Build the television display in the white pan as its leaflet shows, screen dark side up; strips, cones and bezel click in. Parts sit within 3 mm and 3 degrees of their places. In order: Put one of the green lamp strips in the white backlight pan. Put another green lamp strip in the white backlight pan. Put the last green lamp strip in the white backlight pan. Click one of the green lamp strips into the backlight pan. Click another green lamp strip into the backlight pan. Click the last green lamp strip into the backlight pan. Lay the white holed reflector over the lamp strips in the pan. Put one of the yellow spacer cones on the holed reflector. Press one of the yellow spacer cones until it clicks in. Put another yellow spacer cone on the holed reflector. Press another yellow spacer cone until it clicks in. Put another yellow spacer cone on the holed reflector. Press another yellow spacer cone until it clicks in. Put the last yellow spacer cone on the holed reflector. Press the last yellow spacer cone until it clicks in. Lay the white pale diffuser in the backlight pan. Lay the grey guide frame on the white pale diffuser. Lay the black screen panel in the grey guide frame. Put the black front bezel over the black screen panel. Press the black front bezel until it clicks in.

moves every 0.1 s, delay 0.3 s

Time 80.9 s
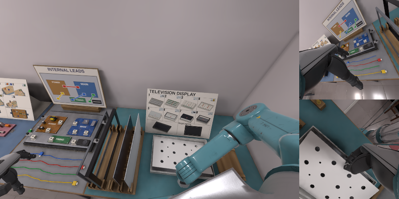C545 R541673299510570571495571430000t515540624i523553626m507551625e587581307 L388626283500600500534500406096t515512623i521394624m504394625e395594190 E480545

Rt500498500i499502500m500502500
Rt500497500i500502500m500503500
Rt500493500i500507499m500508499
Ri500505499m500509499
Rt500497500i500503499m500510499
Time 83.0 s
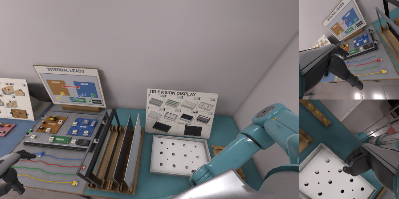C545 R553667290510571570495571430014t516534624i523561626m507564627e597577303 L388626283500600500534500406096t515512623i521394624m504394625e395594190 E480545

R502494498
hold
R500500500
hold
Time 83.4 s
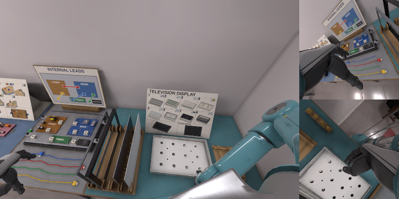C545 R555659287510571570495571430012t516534624i523561626m506561626e602573302 L388625283500600500534500406096t515512623i521394624m504394625e395594190 E480545

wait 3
R492502508497500500500
R482505517494500501500
R472508526491500501500
R465510533489501502500
R460510537487501502500
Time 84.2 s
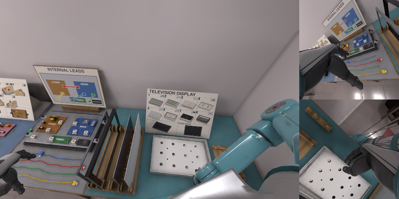C545 R553659290510572568495569428012t516534624i523561626m506561626e601573303 L388625283500600500534500406096t515512623i521394624m504394625e395594190 E480545

R459510538487500502500
R459510538487500503500
R459511538486501503500
R460511537487501503500
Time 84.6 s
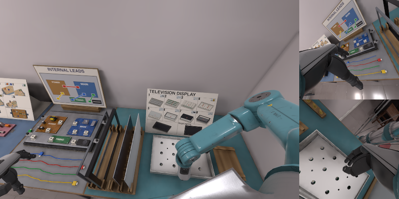C545 R537664303508583555492556417012t516534624i523561626m506561626e590571311 L388625283500600500534500406096t515512623i521394624m504394625e395594190 E480545

R463511535488500502500
R472513527491500502500
R483515518494500502500
R493515509
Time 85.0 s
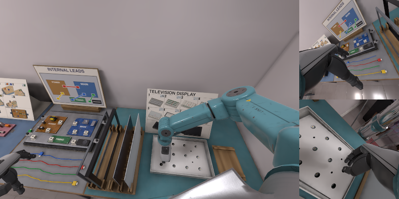C545 R520669319505592538490538408012t516534624i523561626m506561626e574572318 L388625283500600500534500406096t515512623i521394624m504394625e395594190 E480545

R499513503
R502508501
R503504501
R505503501i501500500
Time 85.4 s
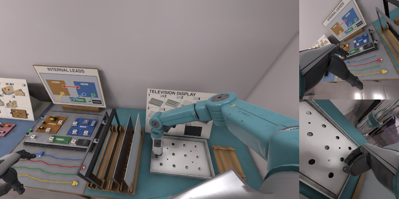C545 R513675326503595530489530405012t516534624i523561626m506561626e562578317 L388625283500600500534500406096t515512623i521394624m504394625e395594190 E480545

R506502501i501501500
R505500501
R504496501m501501500e503494503
R503489500i501502500m501501500
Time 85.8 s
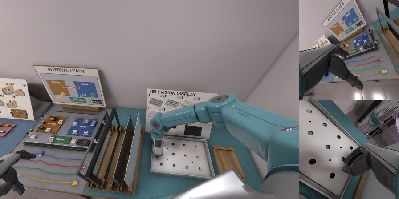C545 R514676326503595530489531405010t516534624i523559625m506559625e562579316 L388626283500600500534500406096t515512623i521394624m504394625e395594190 E480545

R501484500i500501500
R500488500
Ri499500500m499500500
hold
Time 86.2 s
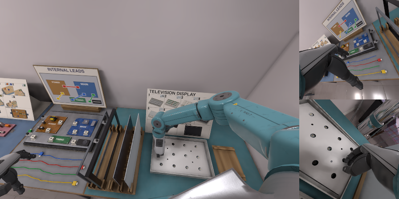C545 R515673326503595531489531405012t516534624i524561625m507560625e564577317 L388626283500600500534500406096t515512623i521394624m504394625e395594190 E480545

Ri500499500
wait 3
R501502500501500504500
R503504499501500510500
R504505498501500515500
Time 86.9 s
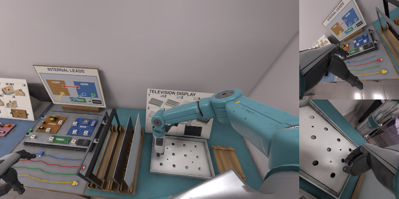C545 R515671326503595531489531405012t516534624i524560625m506561625e565575318 L388626283500600500534500406096t515512623i521394624m504394625e395594190 E480545

R505506497502500517500
R504506498502500517500
R503506498501500514500
R503506499501500509500
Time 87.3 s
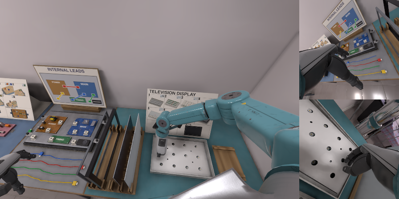C545 R516673326491594532485530406012t516534624i524560625m506561625e572576316 L388626283500600500534500406096t515512623i521394624m504394625e395594190 E480545

R502507500501500504500
R500508500
R499507500500500501500
R501504500
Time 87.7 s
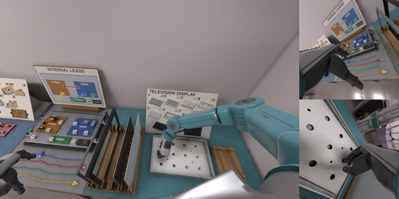C545 R516675325473590534479529407011t516534624i524560625m506561625e581578312 L388626283500600500534500406096t515512623i521394624m504394625e395594190 E480545

R503502501
R504502501i500502501m501501501
R505502501
R505502501
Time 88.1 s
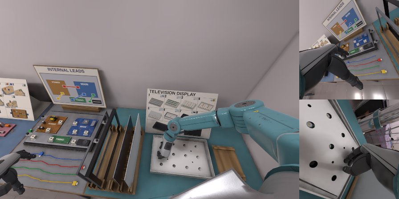C545 R516678325471589534479529407010t516534624i524559625m506560625e581580311 L388626283500600500534500406096t515512623i521394624m504394625e395594190 E480545

R505500500m501503501
R503492500
R500483500m500501501e506487506
R499480500m499499500
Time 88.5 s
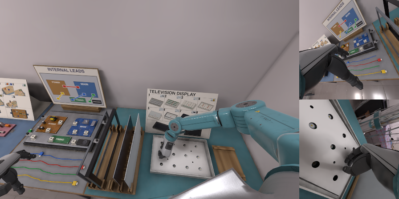C545 R518678325471589534479529407011t516534624i524560626m507559624e582580311 L388626283500600500534500406096t515512623i521394624m504394625e395594190 E480545

R499482500
R500489500
R500496500
hold
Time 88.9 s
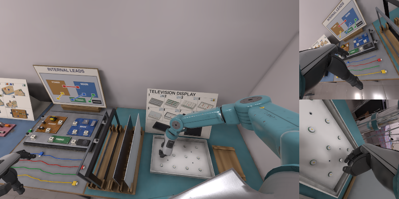C545 R518672325471589535479529407012t516534624i524561626m507561626e584575312 L388625283500600500534500406096t515512623i521394624m504394625e395594190 E480545

hold
hold
hold
Ri500499500
hold
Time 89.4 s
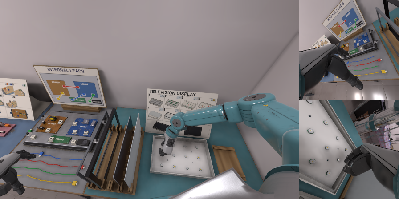C545 R518669325471589534479529407012t516534624i524560626m506560626e586574312 L388625283500600500534500406096t515512623i521394624m504394625e395594190 E480545

hold
R504497496502503496500t499494501i500505500m500505500
R508494491504506492500
R512490485506510487500
R517487480508513482500t500498500
R521485477509518479500
R525485476510523480500
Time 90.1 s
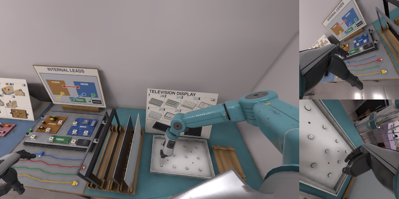C545 R521667323481590539476535409020t515529625i524564626m506564625e587572313 L388625283500600500534500406096t515512623i521394624m504394625e395594190 E480545

R532487476507529485500
R538490477504534490500
R541493477502537495500
R542494478501539497500
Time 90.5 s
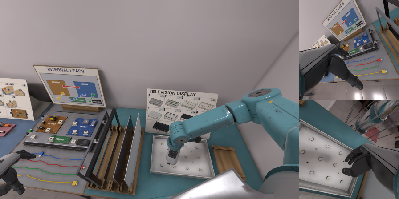C545 R531662314514585550467552421022t515528625i524565626m506565626e588570313 L388626283500600500534500406096t515512623i521394624m504394625e395594190 E480545

R542494480501539498500
R541495481501538499500
R537496484501538499500
R533497487501539500500
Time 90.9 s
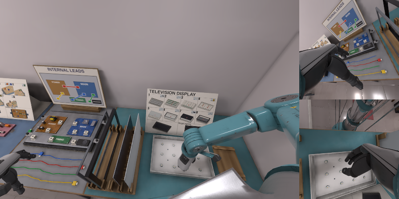C545 R551657303550580533434560455022t515528625i524565626m506565626e601568305 L388625283500600500534500406096t515512623i521394624m504394625e395594190 E480545

R527499492502539501500
R522500496502538502500
R519501498502538503500
R517502499502538503500
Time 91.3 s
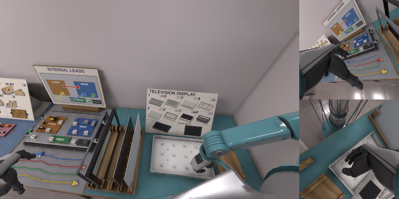C545 R567656295561580501420561500022t515528625i524565626m506565626e614561295 L388625283500600500534500406096t515512623i521394624m504394625e395594190 E480545

R517502499502538503500
R517502499502538503500
R518502499502538502500
R518502498503538502500
